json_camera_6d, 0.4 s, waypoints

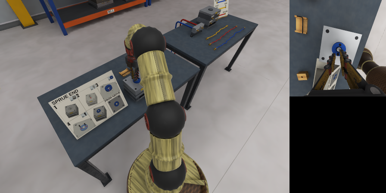R -77 -142 1033, 0 61 79, 84 43 -33, 16. Camera 909, 0 -62 -79
{"arm": {"position": [-0.077, -0.142, 1.033], "rotation": [0.542, -0.667, 0.512, 0.840, 0.428, -0.333], "gripper": 0.016}}

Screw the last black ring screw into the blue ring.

{"arm": {"position": [-0.079, -0.141, 1.032], "rotation": [0.277, -0.760, 0.588, 0.961, 0.219, -0.169], "gripper": 0.016}}
